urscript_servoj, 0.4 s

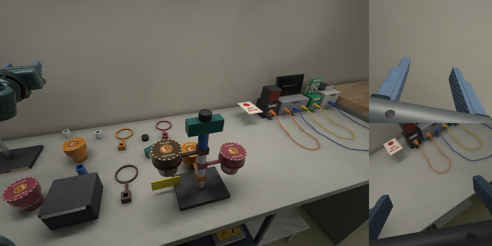R joints 124 85 -94 124 -103 68 37, 473 -351 1202, 82 7 -57, 8 -100 0, 110. L joints 23 111 -32 121 -1 -59 -68, 470 575 1205, 79 61 6, 62 -79 0, 54. Torso joints 397. Base. Head 14 34. Camera 114 21 1343, 80 20 -57, 25 -97 0
servoj([2.1617, 1.4818, -1.6345, 2.1562, -1.7932, 1.1920, 0.6526]) # right
rq_move(0) # right
servoj([0.3930, 1.9414, -0.5609, 2.1039, -0.0189, -1.0376, -1.1933]) # left
rq_move(130) # left
set_torso([0.397])
set_base([0.000, 0.000, 0.0000])
set_head([0.2488, 0.6019])

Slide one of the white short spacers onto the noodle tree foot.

servoj([2.1628, 1.4811, -1.6337, 2.1554, -1.7926, 1.1937, 0.6524]) # right
servoj([0.4110, 1.4831, -0.3928, 1.9672, 0.0929, -1.1715, -1.4750]) # left
set_base([0.000, 0.000, 0.0002])
